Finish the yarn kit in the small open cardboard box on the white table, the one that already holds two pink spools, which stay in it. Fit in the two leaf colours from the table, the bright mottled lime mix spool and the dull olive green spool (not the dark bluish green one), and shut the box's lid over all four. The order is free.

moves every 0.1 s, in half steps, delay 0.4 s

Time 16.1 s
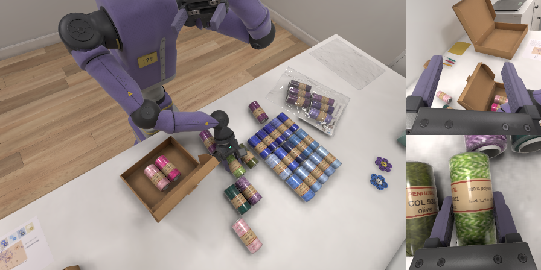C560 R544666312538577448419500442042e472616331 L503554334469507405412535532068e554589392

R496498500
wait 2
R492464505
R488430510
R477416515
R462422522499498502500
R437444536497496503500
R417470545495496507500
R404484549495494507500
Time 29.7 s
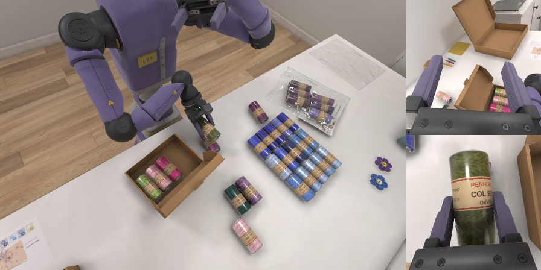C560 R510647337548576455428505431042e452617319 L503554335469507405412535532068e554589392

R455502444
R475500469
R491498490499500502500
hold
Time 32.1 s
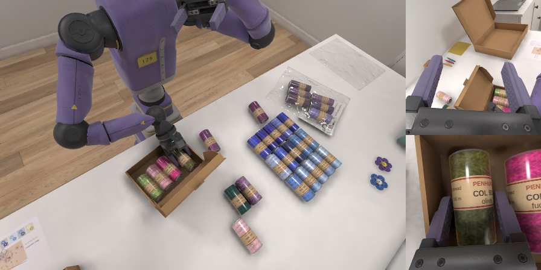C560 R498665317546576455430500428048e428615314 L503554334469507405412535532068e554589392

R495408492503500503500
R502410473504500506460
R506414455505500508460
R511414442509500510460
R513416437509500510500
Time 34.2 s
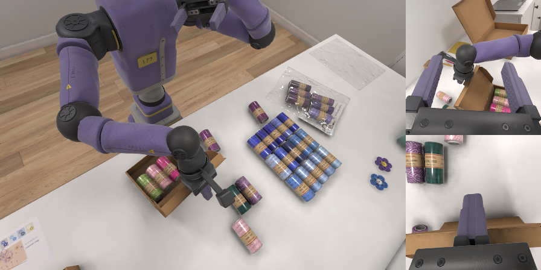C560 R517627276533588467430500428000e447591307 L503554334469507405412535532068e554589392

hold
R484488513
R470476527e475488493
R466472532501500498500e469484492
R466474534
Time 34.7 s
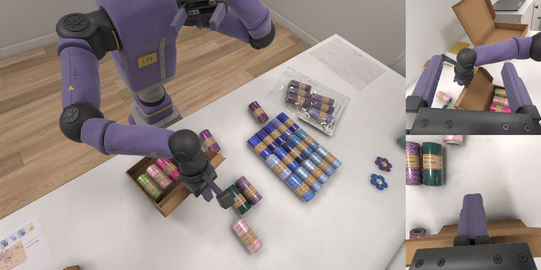C560 R517628276533588467430500428000e447591307 L503554334469507405412535532068e554589392

R466478532
R470482529
R482488519
R493496508
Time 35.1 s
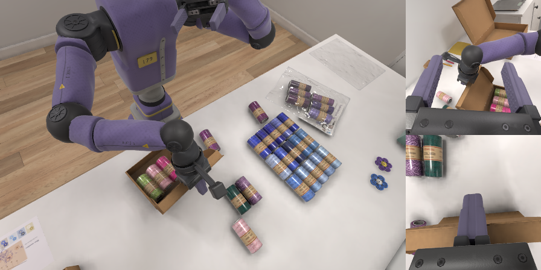C560 R510622282534588467430500428000e439588305 L502554334469507405412535532068e554589392

hold
hold
R474496529
R450498554501502503500
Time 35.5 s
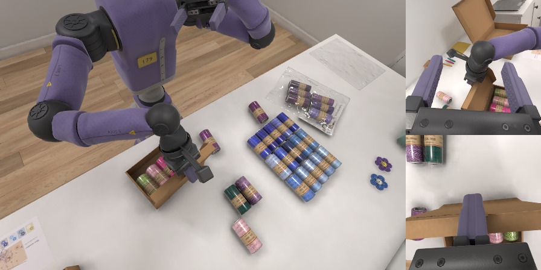C560 R506620286534588467430500429000e435588305 L502554334469507405412535532068e554589392

R436510561
R435524563
R439538560500500500500
R442550557
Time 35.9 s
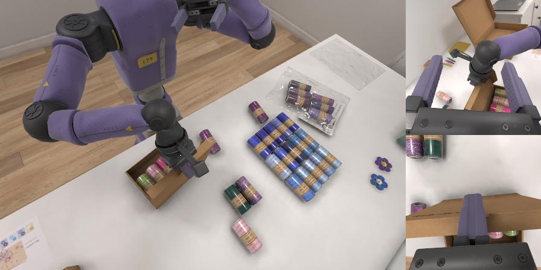C560 R501620291534588467430500429000e430588305 L503554334469507405412535532068e554589392

R447560550500500500500
R450562547
R455560545507498505500
R464560540513498511500
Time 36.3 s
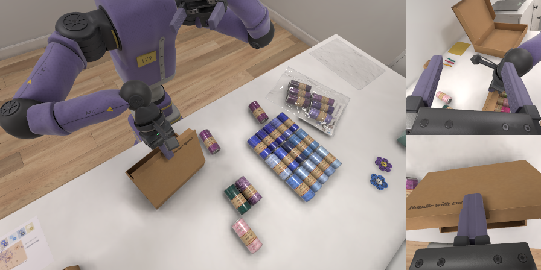C560 R488626305534588466429500429000e418591307 L502554335469507405412536532068e554590392

R473558531512500509500
R481554521
R486544514498500499500
R493534508495500496500
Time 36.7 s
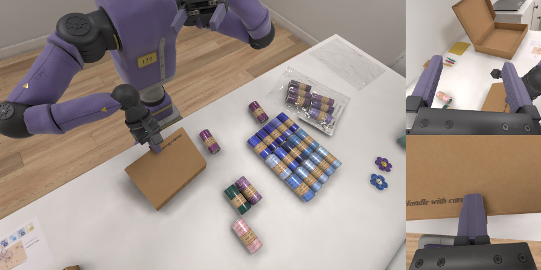C560 R478642314531591471430501429000e411596310 L502554334469507405412535532068e554589392

R496526505492500493500
R499522504490500492500
R499522504491500495500
R499522504495500496500
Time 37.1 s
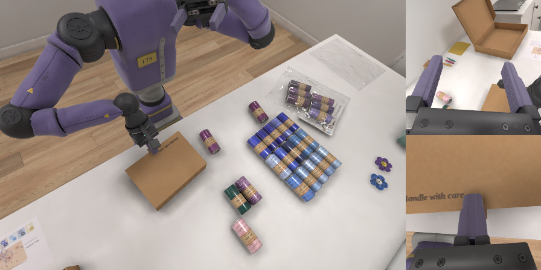C560 R476650316531590471430501429000e409600312 L502554334469507405412535532068e554589392

R499514504
hold
hold
R498476489506500507500
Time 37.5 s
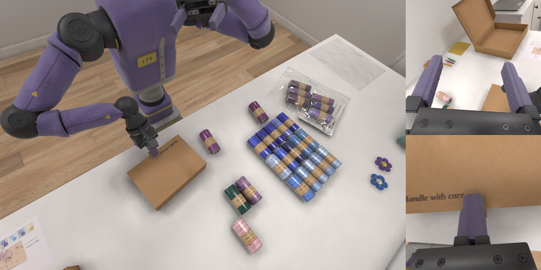C560 R476655317536587465430500429000e408603314 L502554334469507405412535532068e554589392

R497446475508500512540
R487430456504500506540
R476430440499500497540
R469432429496500494540
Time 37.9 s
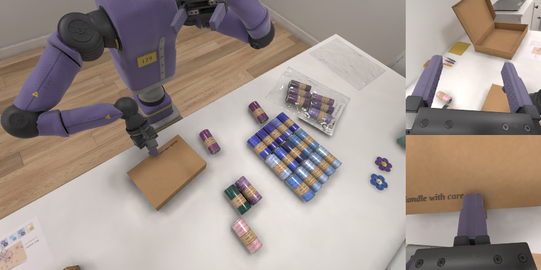C560 R475654315534588467430500429000e407602313 L502554334469507405412535532068e554590392

R469436429495500496540
R475446441497500497537
R482460457497502497500
R491478478
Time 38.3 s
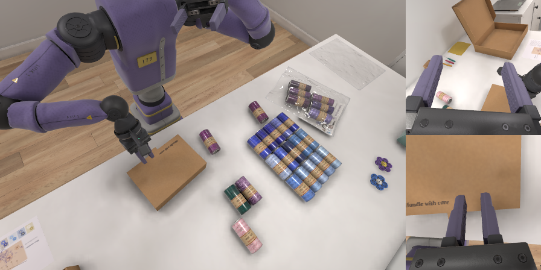C560 R470637301534588467430500429037e399591316 L502554334469507405412535532068e554590392

R498492495
hold
hold
hold
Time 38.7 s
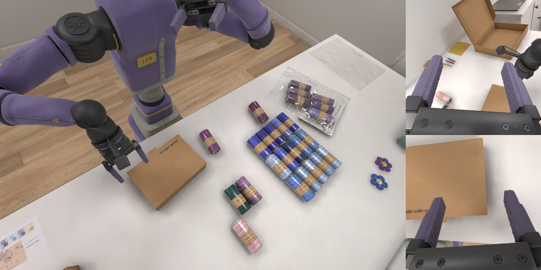C560 R467630293535587466429501429067e395587319 L502554334469507405412535532068e554590392

hold
hold
R500500504
hold
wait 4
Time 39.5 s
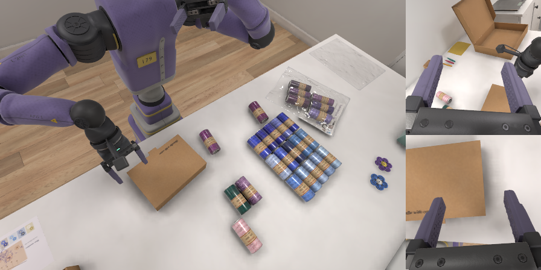C560 R467630293535587465429500429067e395587319 L502554334469507405412535532068e554589392

hold
hold
hold
hold
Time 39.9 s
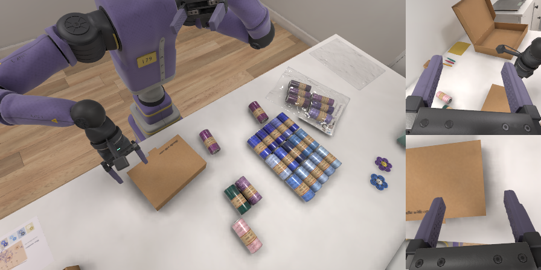C560 R467630293535587465429500429067e395587319 L502554334469507405412535532068e554589392

hold
hold
hold
hold
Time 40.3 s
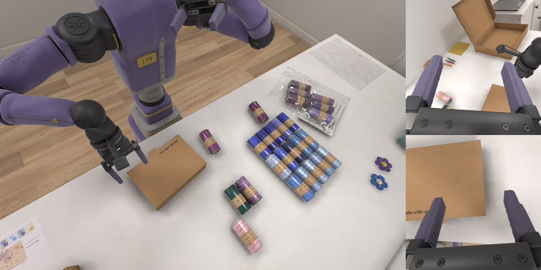C560 R467630293535587465429500429067e395587319 L502554334469507405412535532068e554589392

done
